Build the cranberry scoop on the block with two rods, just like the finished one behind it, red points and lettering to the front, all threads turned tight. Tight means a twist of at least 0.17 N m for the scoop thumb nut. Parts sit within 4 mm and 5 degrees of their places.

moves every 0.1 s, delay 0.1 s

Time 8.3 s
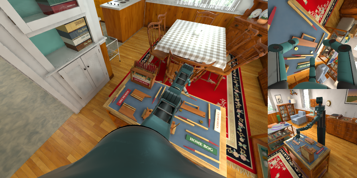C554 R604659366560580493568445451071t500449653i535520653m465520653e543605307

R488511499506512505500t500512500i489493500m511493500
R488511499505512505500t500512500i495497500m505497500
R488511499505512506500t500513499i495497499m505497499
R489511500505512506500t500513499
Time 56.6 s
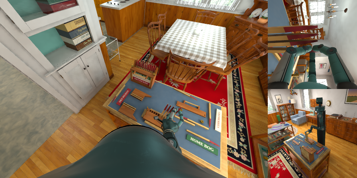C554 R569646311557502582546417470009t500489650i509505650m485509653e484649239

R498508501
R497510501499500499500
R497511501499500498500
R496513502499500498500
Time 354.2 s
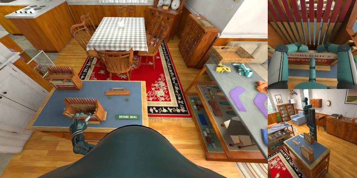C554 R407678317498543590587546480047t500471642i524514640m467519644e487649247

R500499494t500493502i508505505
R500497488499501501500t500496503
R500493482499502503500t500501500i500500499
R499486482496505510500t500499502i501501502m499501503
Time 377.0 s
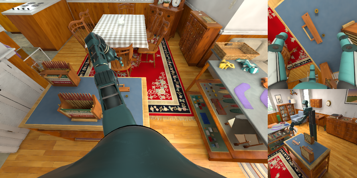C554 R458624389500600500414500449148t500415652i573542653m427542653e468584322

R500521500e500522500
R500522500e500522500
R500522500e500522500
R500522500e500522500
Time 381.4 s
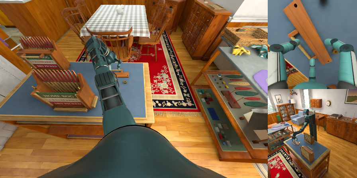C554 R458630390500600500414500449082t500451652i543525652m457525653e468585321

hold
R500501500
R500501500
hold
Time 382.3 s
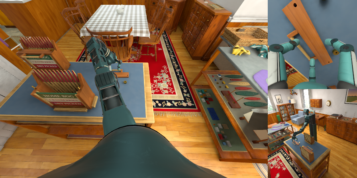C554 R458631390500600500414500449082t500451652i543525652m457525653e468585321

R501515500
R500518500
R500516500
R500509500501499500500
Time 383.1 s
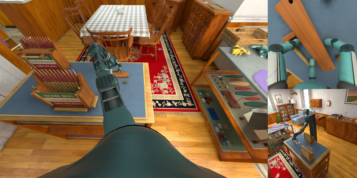C554 R458638390500600500414500449082t500451652i543525652m457525652e468589320

Rt500505500
Rt500505500
Rt500505500i496498500m504497500
Rt500505500i496498500
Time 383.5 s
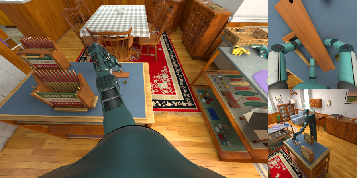C554 R458638390500600500414500449076t500457652i542524652m459524653e468589320

Rt500505500i500500501m504497500
Rt500505500i500500501m504497500
Rt500505500i501500500m505497500
Rt500505500m505497500
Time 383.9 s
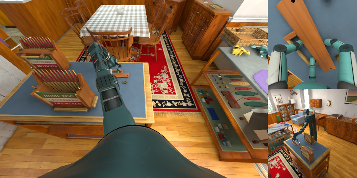C554 R458638390500600500414500449069t500462652i541524653m463522653e468588320

Rt500505500
Rt500505500m505497500
Rt500499500
Rt500498500m505497500
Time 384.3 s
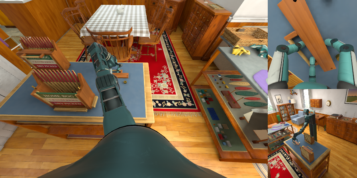C554 R458638390500600501414500449065t500467653i542524652m465520653e468589320

hold
R501502499m505497500
Rm505497499
Rm506497499
hold
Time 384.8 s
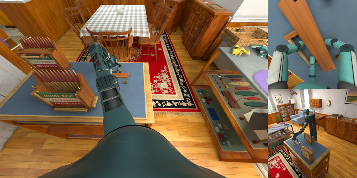C554 R458638390500600501414500449064t500465653i542524652m467519653e468589320

Rm505497500
hold
Rm505497500
Rm506497499
hold
hold
Rm506497499
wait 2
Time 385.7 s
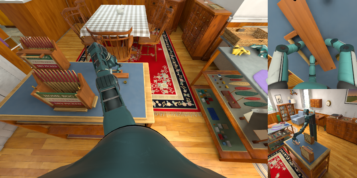C554 R458638390500600501414500449062t500465653i543525652m471517653e468589320

hold
Rm505497500
hold
Rm506497499
Rm507496499
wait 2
Rm507496499
hold
Rm507496499
hold
Ri499500500m508496499
hold
Rm508495498
Rm509495498
hold
Ri499500500
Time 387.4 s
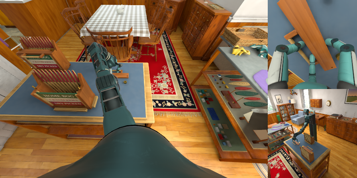C554 R458637390500600501414500449060t500465653i544525653m474515654e468589320

hold
Ri499500500m508495499
hold
Ri499500500
Rm509495498
Ri499500500m509495498
Rm509495498
Ri499500500m509495498
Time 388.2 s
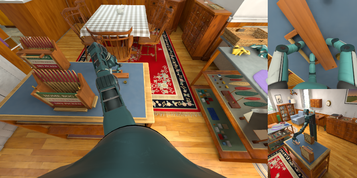C554 R457637390500600501414500449059t500465653i545526653m478513654e468589320

Rt500501500m506497498
Rt500505499i494496500m510494496
Rt500508498i489494499m513492494
Rt500509497i487492498m515492493
hold
R502501500
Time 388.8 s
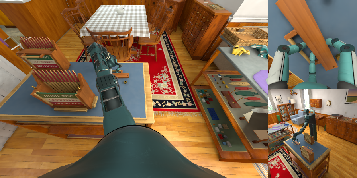C554 R458638390500600501414500449050t500474650i544526652m481511653e468589320

R502494500t500501500
R501487500
R500482500
R500482500
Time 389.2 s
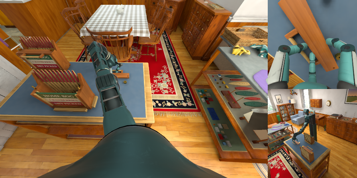C554 R458634390500600500414500449049t500475650i545526652m482510652e468587320

R500489499
R500496500
hold
hold
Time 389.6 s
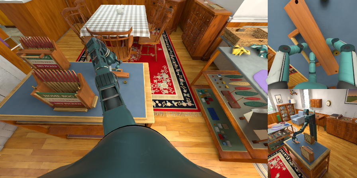C554 R458631390500600500414501449048t500475650i545526652m482510652e468586321

hold
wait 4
R500498500
R500495500e500494500
R500490499e500490500
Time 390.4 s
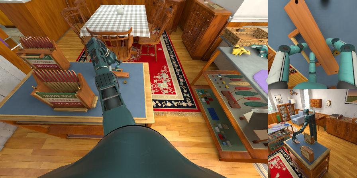C554 R458630390500600500414501449048t500475650i545526652m482510652e468585321

R500486499e500486500
R500482499e500482500
R500478500e500477500
R500474500e500475501
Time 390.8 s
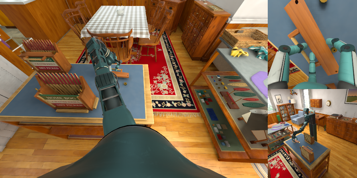C554 R458631389500600500414501449048t500475650i545526652m482510652e468585321

R500471500e500474501
R501472500e500475501
R501475500e500476500
R500478500e500478500
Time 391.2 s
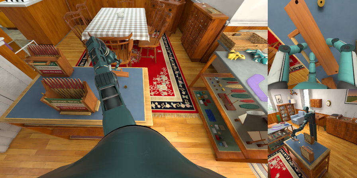C554 R458629390500600500414501449048t500475650i545526652m482510652e468584321

R500480500e500480500
R500481499e500481500
R500479499e500479500
R500478499e500477500
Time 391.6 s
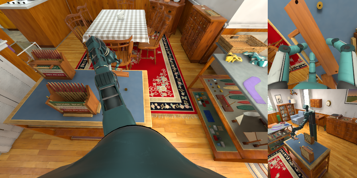C554 R458629390500600500414501449048t500475650i545526652m482510652e468584321

R500477500e500477500
R500477500e500477500
R500477500e500477500
R500477500e500477500
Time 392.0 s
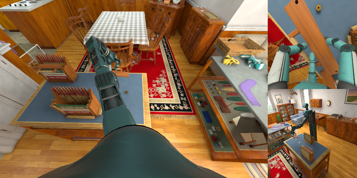C554 R458629390500600500414501449048t500475650i545526652m482510652e468584321

R500478500e500478500
R500478500e500479500
R501480499e500480500
R501480499e500479500
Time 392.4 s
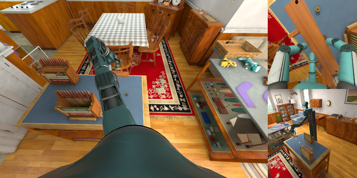C554 R458629390500600500414501449048t500475650i545526652m482510652e468584321

R500479500e500478500
R500478500e500478500
R500477500e500478500
R500479500e500479500
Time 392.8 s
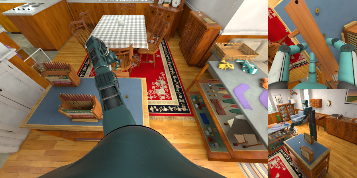C554 R458629390500600500414501449048t500475650i545526652m482510652e468584321

R500480500e500480500
R500482499e500481500
R500485499e500482499
R500491500
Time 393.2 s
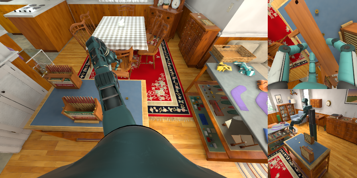C554 R458630390500600500414501449048t500475650i545526652m482510652e468585321

R500495500
hold
hold
hold
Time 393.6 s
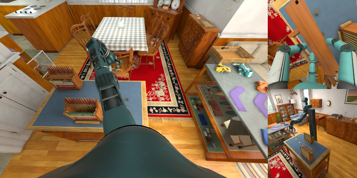C554 R458631390500600500414501449048t500475650i545526652m482510652e468586321

hold
hold
hold
hold
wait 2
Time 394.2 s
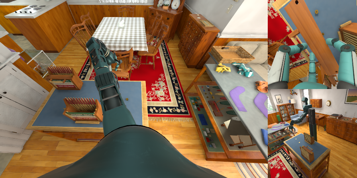C554 R458630390500600500414501449048t500475650i545526652m482510652e468586321

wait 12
R500505499500506501500
R500512497500512503500
R500520495501519505500
R500525494501524507500
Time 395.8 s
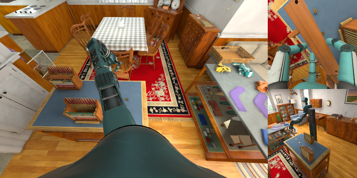C554 R458634389498600501409498460048t500475650i545526652m482510652e468586321

R499528493502528507500
R499529493502530507500
R499530492501531507500
R499530493501531507500
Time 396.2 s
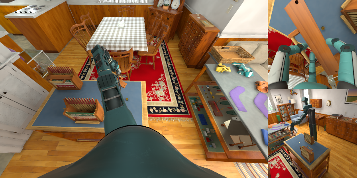C554 R457647386488599507401488501048t500475650i545526652m482510652e470589321

R499529493501530506500
R499528492501530506500
R499528491501531506500
R499528491501531505500
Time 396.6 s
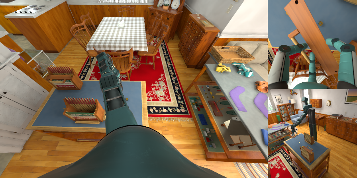C554 R456660383484598515413479544048t500475650i545526652m483510652e473593320

R499526491500531505500
R499526491499531505500
R499525490499531504500
R499523489499531504500
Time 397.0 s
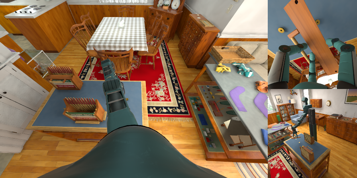C554 R456671379486597522444474579048t500475650i545526652m483510652e475597319

R499522488499531504500
R499521488498531504500
R500519487497530504500
R501517486497530503500
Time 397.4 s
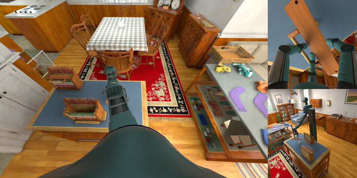C554 R455681374492597525487474596048t500475650i545526652m483510652e478608315

R502516484496531503500
R502514483495531503500
R503512481495531503500
R504510479495530503500
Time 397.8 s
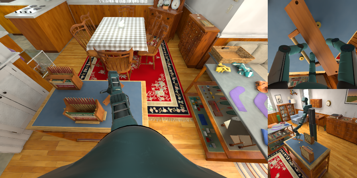C554 R456688367499598520532481593048t500475650i545526652m483510652e481619308

R506507476494530504500
R507504475493530504500
R510501471491530503500
R512500470491528503500
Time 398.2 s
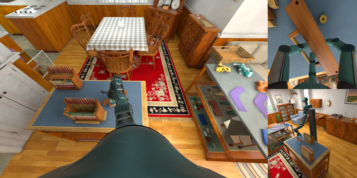C554 R458691356501599511571492570048t500475650i545526652m483510652e487631297

R510514475492521502500
R507529483494513501500
R504531492497506500500
R502524498
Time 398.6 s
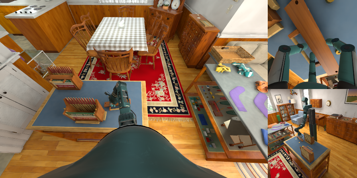C554 R462699347500600500587500549048t500475650i545526652m483510652e491636291

R500513500
R500504500
hold
hold
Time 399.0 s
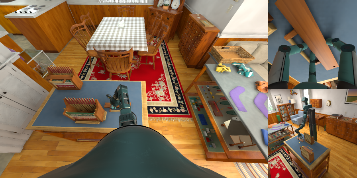C554 R462703346500600500588500548048t500475650i545526652m483510652e491636291

Rt500498500i488493499m507496496
Rt500488502i493496500m493504500
Rt500477502i498499500m477513501
Rt500476502i501500500m473516501
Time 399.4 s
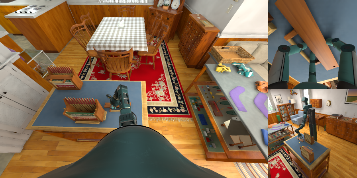C554 R462703346500600500587500548055t500468651i545526652m480512652e491636291

Rm475514499
Rm481511498
Rm491505499
hold
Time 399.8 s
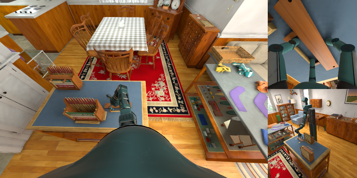C554 R462703346500600500587500549090t500448653i545526652m452528652e491636291

R500495500500501500500
R500487501m502499500
R501480503500503500500t500503500i497498500m505497501
R503476508500508500500
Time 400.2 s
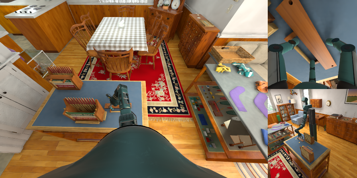C554 R462700347500600500588500548091t500448653i545526652m451528652e491636290

R505479515500516500500m505497500
R508486522500523499500t500502500i497498500
R510492527500528499500t500507499i492495499m508495499
R510495528500529500500t500501500i501500500m501499500
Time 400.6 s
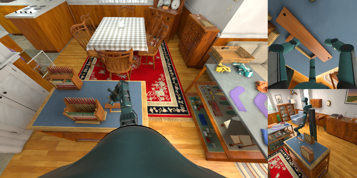C554 R465692354501600500597499522082t500451653i542524652m457525652e493634294

R511495528500529500500t500498500i502501500
R511495528501529500500
R511495527501528500500
R510495524501526500500
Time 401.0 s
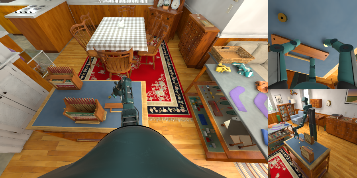C554 R470690366501600499598499478081t500451652i542524652m458524652e494631298

R508496520501522500500
R505497514501516501500
R503498508501509501500
hold
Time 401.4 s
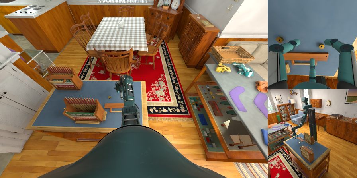C554 R473688374500600499587500451081t500451652i542524652m458524652e495630300

hold
hold
hold
hold
B500500497
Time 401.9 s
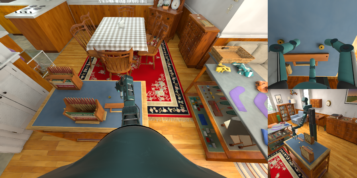C554 R473688374500600500587500450081t500451652i542524652m458524652e495630300

B499500488
B498500474
R502500500 B497500461
B497500449
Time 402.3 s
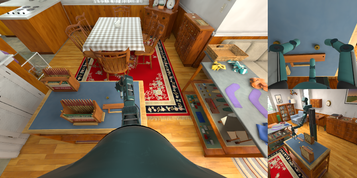C554 R473688374500600500587500450081t500451652i542524652m458524652e495630300

B496500440
R501499500500501500500 B496500433
R501500500 B495500428
B495500424
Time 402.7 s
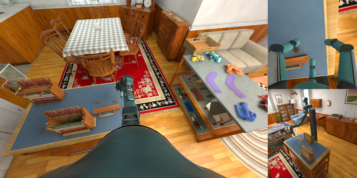C554 R474688374500600500586500449081t500451652i542524652m458524652e495630300

B495500424
R500499500 B496500427
B496500432
B496500439
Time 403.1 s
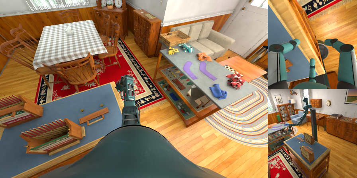C554 R473688375500600500586500449081t500451652i542524652m458524652e495630300

B496500448
B497500459
R499500499 B498500471
B499500485
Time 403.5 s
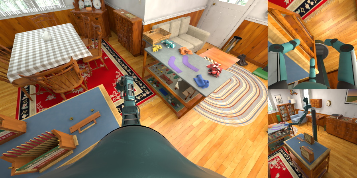C554 R473688375500600500586500449081t500451652i542524652m458524652e495630300

R498500500 B495500496
B483500501
R499500499500499500500 B469500501
B460500499
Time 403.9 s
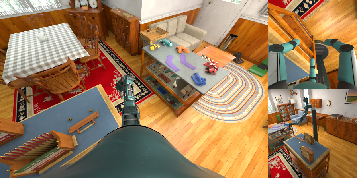C555 R473689373500600499587500450081t500451652i542524652m458524652e495629297

B461500499
B471500499
B487500500
B499500507
